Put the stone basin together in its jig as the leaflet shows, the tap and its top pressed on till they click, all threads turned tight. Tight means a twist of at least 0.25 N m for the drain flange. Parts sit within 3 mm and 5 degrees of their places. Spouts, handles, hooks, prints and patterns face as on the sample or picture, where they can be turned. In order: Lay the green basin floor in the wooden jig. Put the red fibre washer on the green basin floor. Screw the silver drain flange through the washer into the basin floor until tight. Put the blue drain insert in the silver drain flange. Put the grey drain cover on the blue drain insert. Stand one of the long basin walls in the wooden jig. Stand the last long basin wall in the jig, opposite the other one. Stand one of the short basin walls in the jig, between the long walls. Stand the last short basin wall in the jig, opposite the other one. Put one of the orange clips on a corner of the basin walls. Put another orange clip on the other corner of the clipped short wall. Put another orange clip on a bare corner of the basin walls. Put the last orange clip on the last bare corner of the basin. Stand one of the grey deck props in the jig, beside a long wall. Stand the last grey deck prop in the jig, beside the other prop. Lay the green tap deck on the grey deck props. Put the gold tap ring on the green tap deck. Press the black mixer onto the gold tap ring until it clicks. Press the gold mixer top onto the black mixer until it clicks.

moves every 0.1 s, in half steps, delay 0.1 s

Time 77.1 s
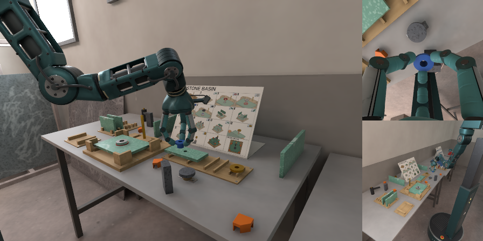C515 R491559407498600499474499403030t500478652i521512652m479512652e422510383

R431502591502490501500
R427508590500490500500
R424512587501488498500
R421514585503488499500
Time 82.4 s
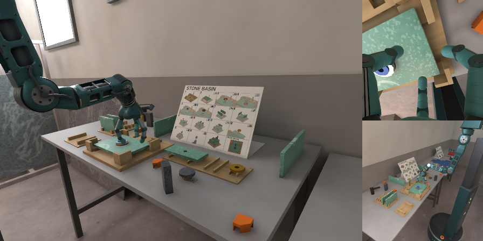C515 R447574455499600501490501401072t500456652i538522652m462522653e401515388

R583506422498516499500
R583506422498516499500
R583508422498518499500
R582508424498518499500
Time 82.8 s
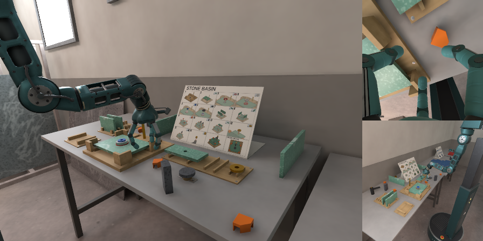C515 R464576439499600501477501403072t500456652i538522652m462522653e405515386

R580508424498516499500
R582508426498516499500
R580510425500516500500
R577510427500516500500
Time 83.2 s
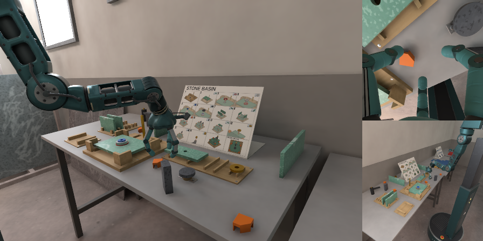C515 R484578421499600501464500407072t500456652i538522652m462522653e417512385

R567510436499516497500
R556512448499512497500
R536522467498508499500
R520526482
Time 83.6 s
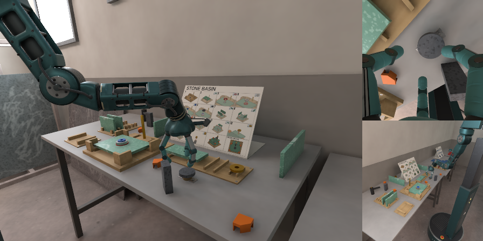C515 R496580409499600501455500410072t500456652i538522652m462522653e424510383

R507520494
hold
hold
hold
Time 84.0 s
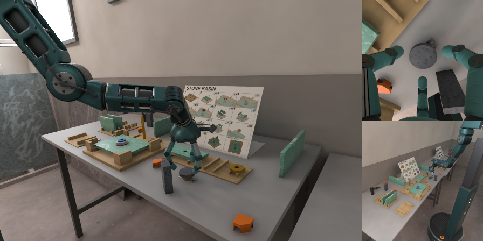C515 R499584407499600500454500411072t500456652i538522652m462522653e428508383

hold
hold
R500512500
R498524499500502500500
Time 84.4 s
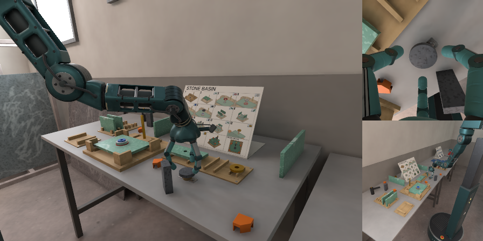C515 R498585407499600500454500411072t500456652i538522652m462522653e428508383

R498528499
R498524499
R498514499
R501506498499500497500
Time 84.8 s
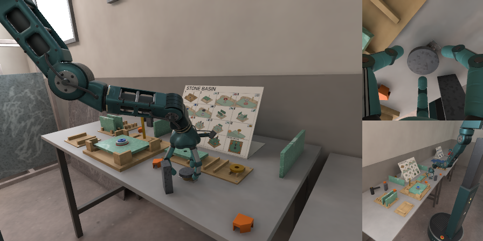C515 R498589407499600500453500412072t500456652i538522652m462522653e429507383

hold
hold
Rt500503500i498499500m503499500
Rt500508500i493496500m507496500
Rt500512500i490494500m510494500
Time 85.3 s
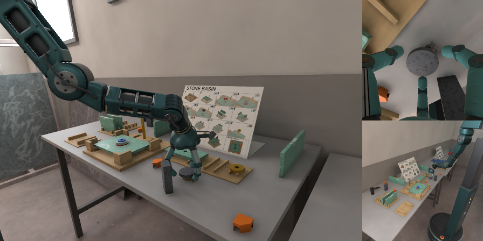C515 R498590407500600500453500412070t500457652i538522652m463521653e429507383

Rt500512500i490494500m511494500
Rt500501500i498499500m502499500
Rt500503499i495497499m506497498
Rt500507497i491495496m510494496
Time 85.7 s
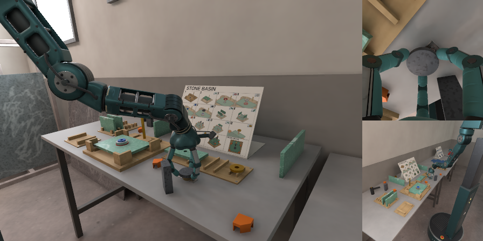C515 R498589407500600500453500412053t500465653i530517653m470517653e429507383

Rt500509497i489494496m511493496
hold
Ri491495497
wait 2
R500480500
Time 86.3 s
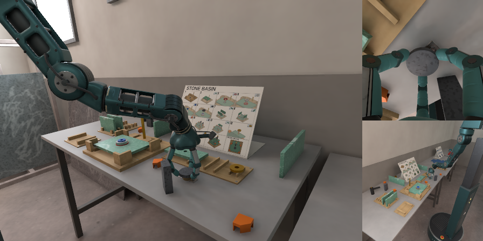C515 R498590407500600500453500412051t500467652i529517652m471517652e429507383

R497460503
R480454518500496500500
R461458536500492500500
R439468558500488500500
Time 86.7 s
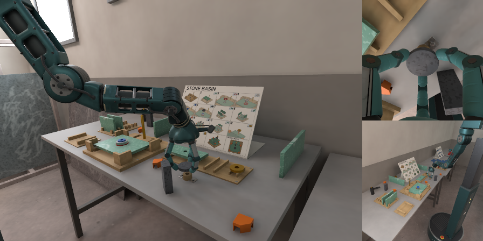C515 R496582409500600500455500411050t500467652i529517652m471517652e422510383

R426478572499484502500
R419486578501482503500
R419488578502484501500
R419488578502484501500
